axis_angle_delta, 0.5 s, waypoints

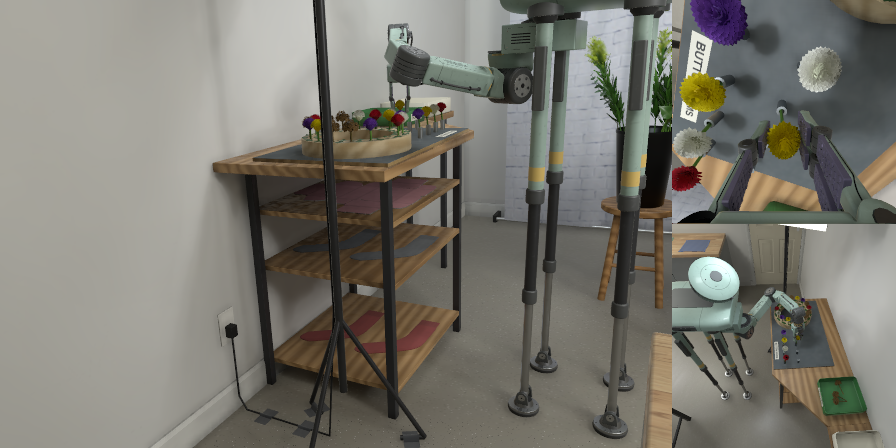R 614 -35 957, 5 -9 -99, 88 47 0, 34. Base. Camera -249 1802 1130, 51 -81 -28, -85 -52 -6

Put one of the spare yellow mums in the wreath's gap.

position: 0.0 0.0 9.4; rotation: -0.88 0.48 -0.07 0.1; gripper: 3.1
base: 0.0 -0.1 0.0
